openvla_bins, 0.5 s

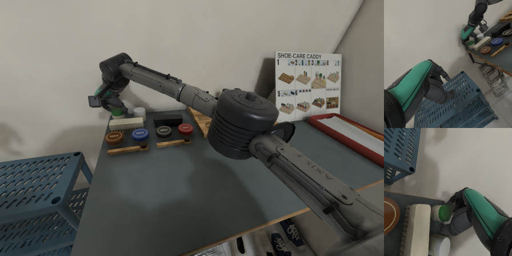R -285 -66 543, 4 51 86, -96 -21 17, 38, tips 15 11 124, 15 83 126, 6 44 74, -10 40 66, -22 39 60. L -419 38 180, 1 64 77, 10 77 -63, 14, tips 15 -26 124, 15 -68 125, 6 -43 74, -10 -40 66, -21 -39 60. Base. Head -17 22. Camera 324, 7 -81 -58

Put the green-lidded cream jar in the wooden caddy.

128 128 128 128 128 128 78 128 133 128 128 124 128 128 128 128 128 128 128 128 128 128 128 128 128 128 128 128 38 128 128 128 128 128 128 128 128 128 128 128 128 128 128 128 128 128 128 128 128
